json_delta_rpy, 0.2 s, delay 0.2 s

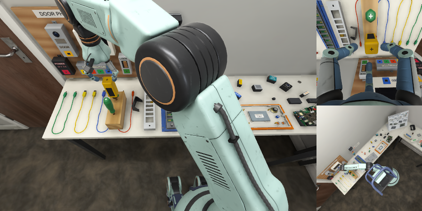R 450 416 259, 0 1 -100, 52 85 1, 62, tips 0 -39 146, 34 19 147, -34 19 147. Base. Camera 42 210 682, 52 -1 -85, -1 -100 0

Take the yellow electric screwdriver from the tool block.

{}
